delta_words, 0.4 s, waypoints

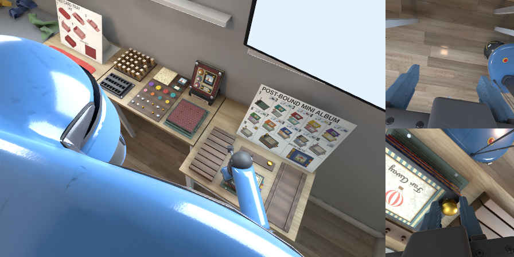R 169 859 209, 0 100 0, -95 0 -31, 31. L -466 738 502, 0 100 0, 84 0 -54, 94. Base. Camera 938, 0 88 47, 100 0 0

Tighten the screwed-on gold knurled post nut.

R right 1 down 1 ccw 20 L right 0 B500500500
